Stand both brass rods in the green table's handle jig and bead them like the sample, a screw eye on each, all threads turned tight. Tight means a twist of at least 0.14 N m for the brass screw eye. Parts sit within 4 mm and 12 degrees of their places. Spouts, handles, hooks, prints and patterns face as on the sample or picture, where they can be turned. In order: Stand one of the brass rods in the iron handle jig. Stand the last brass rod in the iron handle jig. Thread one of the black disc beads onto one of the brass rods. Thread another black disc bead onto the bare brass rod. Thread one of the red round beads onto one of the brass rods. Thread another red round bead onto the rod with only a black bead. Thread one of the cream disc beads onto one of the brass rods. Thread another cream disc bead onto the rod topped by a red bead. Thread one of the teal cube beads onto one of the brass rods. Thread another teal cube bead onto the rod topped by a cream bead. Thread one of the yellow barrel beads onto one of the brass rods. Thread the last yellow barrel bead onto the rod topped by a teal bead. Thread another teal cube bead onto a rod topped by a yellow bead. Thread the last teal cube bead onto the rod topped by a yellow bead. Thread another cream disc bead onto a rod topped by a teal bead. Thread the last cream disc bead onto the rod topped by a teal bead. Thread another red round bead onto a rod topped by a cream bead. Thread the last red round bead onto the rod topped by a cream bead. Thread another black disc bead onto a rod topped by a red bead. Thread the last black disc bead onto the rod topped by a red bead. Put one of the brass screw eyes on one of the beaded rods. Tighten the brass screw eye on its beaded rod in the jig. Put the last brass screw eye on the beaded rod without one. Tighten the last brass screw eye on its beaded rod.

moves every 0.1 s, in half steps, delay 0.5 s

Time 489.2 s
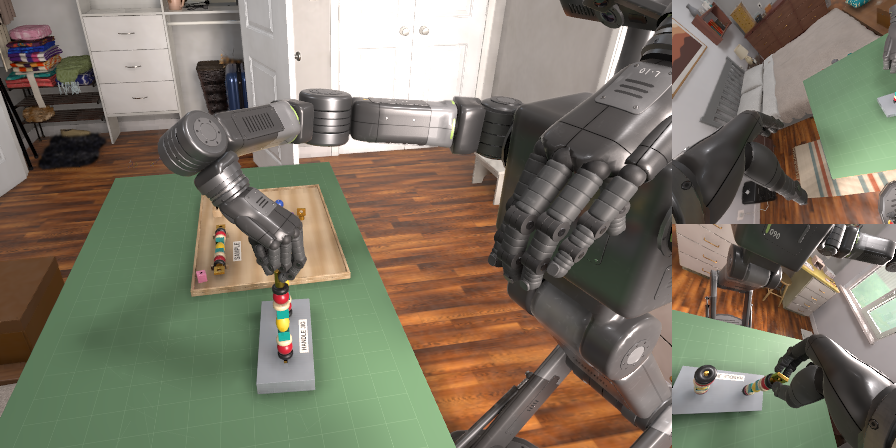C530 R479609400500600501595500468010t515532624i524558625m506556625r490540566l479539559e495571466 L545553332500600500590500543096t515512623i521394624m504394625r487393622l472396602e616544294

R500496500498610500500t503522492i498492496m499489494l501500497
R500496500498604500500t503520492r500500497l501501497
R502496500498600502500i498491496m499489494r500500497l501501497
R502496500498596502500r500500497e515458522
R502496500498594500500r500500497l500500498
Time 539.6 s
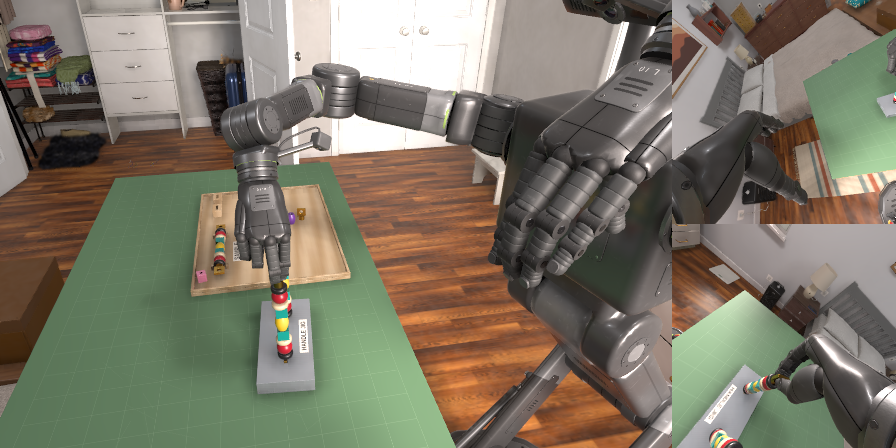C530 R478610400500600501513501401000t513539623i520552625m507555625r491540560l479540555e500566495 L546553332500600500590500543096t515512623i521394624m504394625r487393622l472396602e616543294

hold
Rr500501499l500501499
hold
hold
R502496502502502498500r500502499
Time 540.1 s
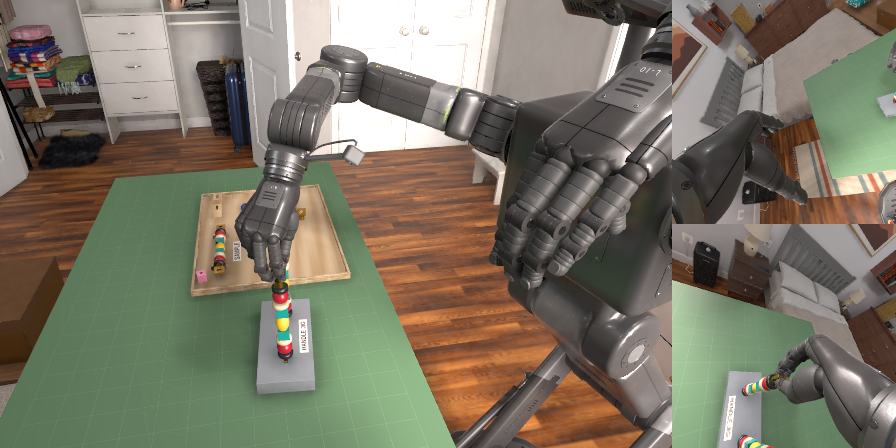C530 R479610400499600499463499407000t513539623i521551624m506555625r490540558l479540552e502560500 L546553332500600500590500543096t515512623i521394624m504394625r487393622l472396602e616543294

hold
hold
R500496502
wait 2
R500496502500520500500e504484500
R500496502500548500500
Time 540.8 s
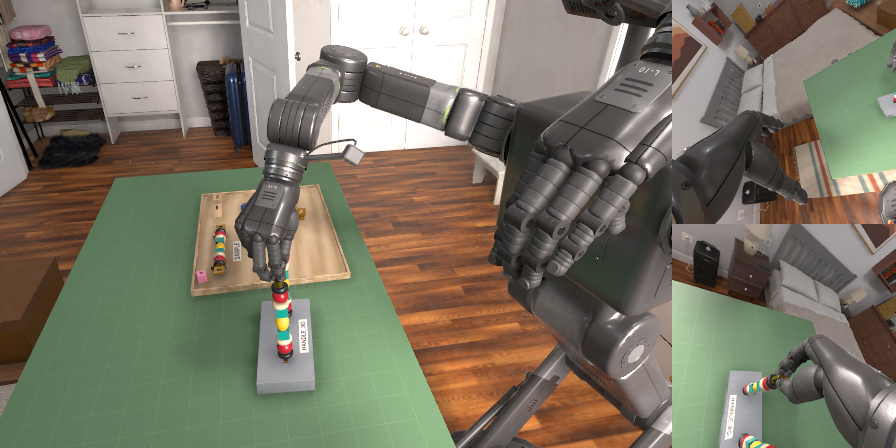C530 R479610400500600500462500407000t512539623i520552624m506555625r490543556l478542551e502560499 L546553332500600500590500543096t515512623i521394624m504394625r487393622l472396602e616543294

R502496502500574500500e499480482
R502496500500592500500t510538478m499477485
R500498500500602500500
R500496500500608500500
R500496500500612500500
R500496500502612500500i499486493m498475484e491470396
R500496502502606500500e499466398
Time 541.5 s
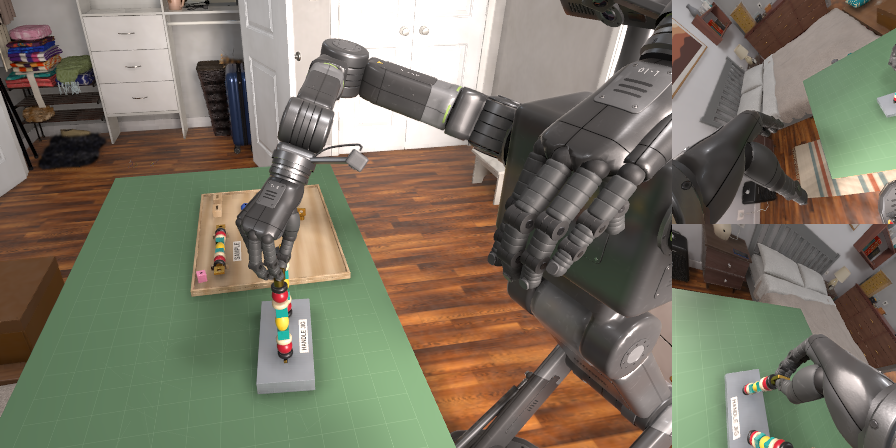C530 R478610400501600500440501420000t512539623i520552624m505555625r490543556l478542551e503557498 L546553332500600500590500543096t515512623i521394624m504394625r487393622l472396602e616543294

R502498502502596500500t514538478i499490495m498473483
R502498504500572500500t515539478i498494497m497472482
R502498504500538500500
R502498504t517539478m497471481
hold
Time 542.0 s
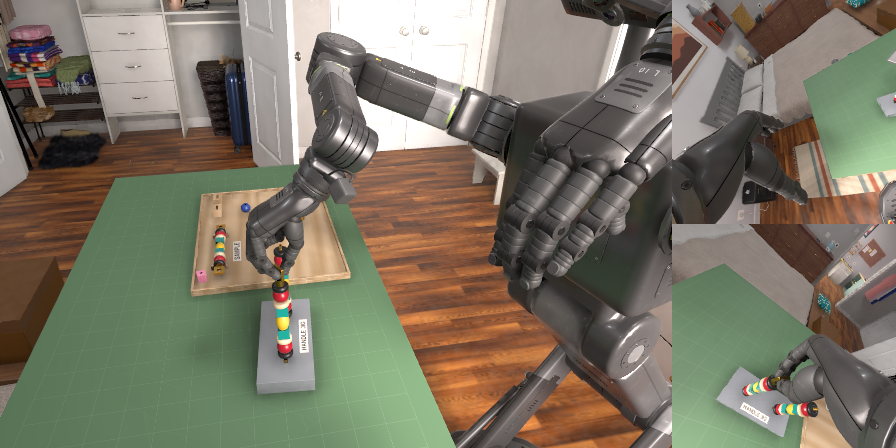C530 R478610400500600499400500494000t509539623i521549623m507557626r490543556l478542551e500551481 L546553332500600500590500543096t515512623i521394624m504394625r487393622l472396602e616543294

Rt518539477m497470480
Rt514529487i500496498m497478487
R502496502500500498500t504509497i500499499m499493497
R502496502500496498500t500499500i500501500m500501500
R500496502500490500500t500499500i499502500e504490508
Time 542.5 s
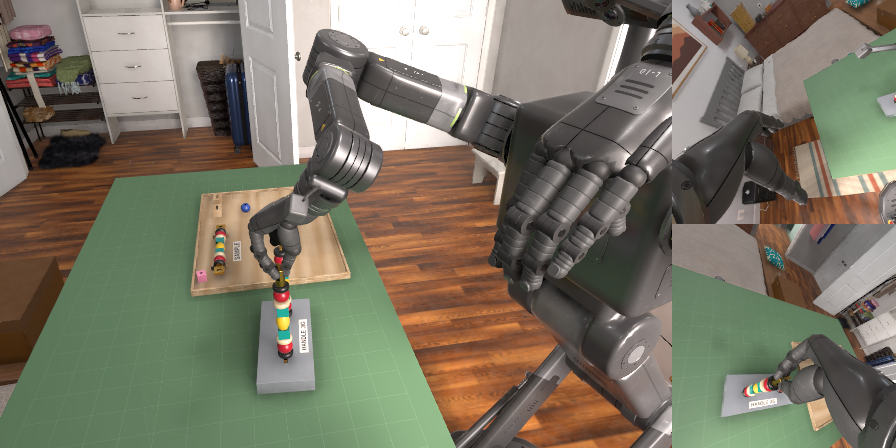C530 R478610400499600500409499541000t508539623i521547622m507558626r490543556l478542551e500549468 L545553332500600500590500543096t515512623i521394624m504394625r487393622l472396602e616543294

R500496504500478500500t501499500m500501500e501496520
R502496504500448500500t501499499i500503500m500502499
R502498504500420498500t503495500i501508501m499505499r500499502l500499501e500510576
R502500504500404500500t505489501i501518502m499510499r500498504l501498503
R500498504498408500500t506485501i501521502m499513499r500499503l501498506
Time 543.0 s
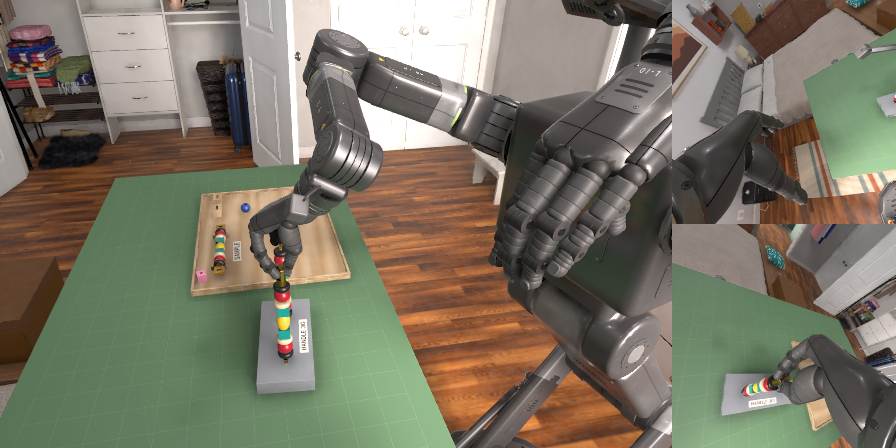C530 R478610400500600500408500540001t507537623i522547622m508559626r490543556l478542551e500549468 L546553332500600500590500543096t515512623i521394624m504394625r487393622l472396602e616543294

R500498502498440500500t504485501i501519502m500512500r500499506l500500504
R500498500498474500500t503491500m500507500l500500502
Rr500499505l500500502
Rr500500502
R500498502r500500502l500500502
